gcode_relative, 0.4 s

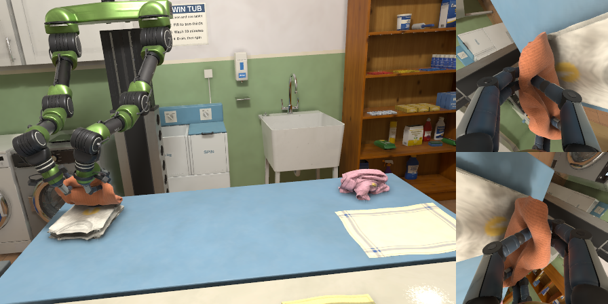R 587 -55 990, -68 0 -73, -64 -48 60, 6, tips 0 -4 141, 12 20 146, -12 17 146. L 586 67 989, -68 -1 -73, 65 -47 -60, 4, tips 0 5 141, 12 -16 147, -12 -16 145. Base. Camera 1690 617 1458, -95 -6 -31, -4 100 -6

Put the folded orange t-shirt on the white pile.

T1 G91 G1 X4.7 Y0.7 Z-14.6 A0.0 B0.0 C0.0 S0.0
T2 G91 G1 X3.5 Y-0.5 Z-14.4 A0.0 B0.0 C0.0 S0.0
